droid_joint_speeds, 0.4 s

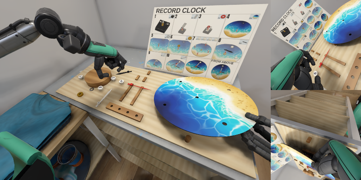R joints 114 104 -115 141 -70 29 -39, 435 -167 79, 54 83 9, 4 9 -100, 0, tips 14 39 124, 20 51 126, 4 52 124, -13 50 121, -27 59 109. L joints 141 89 -111 128 96 -65 6, 457 259 125, 1 0 -100, -83 56 -1, 19, tips 17 -23 107, 17 -71 108, 6 -44 74, -10 -40 66, -21 -39 59. Torso joints 150. Base. Head 23 32. Camera 191 35 369, 62 33 -71, 38 -92 -10

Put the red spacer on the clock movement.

[-0.07, -0.06, 0.08, 0.01, -0.28, 0.08, 0.27, 1.00, 0.000, 0.000, 0.000, 0.000, 0.000, 0.000, 0.000, 0.000, 0.000, 0.000, 0.000, 0.000, 0.000, 0.000, 0.000, 0.00, 0.00, 0.00, 0.00, 0.00, 0.00, 0.00, 0.80, 0.000, 0.000, 0.000, 0.000, 0.000, 0.000, 0.000, 0.000, 0.000, 0.000, 0.000, 0.000, 0.000, 0.000, 0.000, 0.000, 0.000, 0.000, 0.000, 0.00, 0.00]
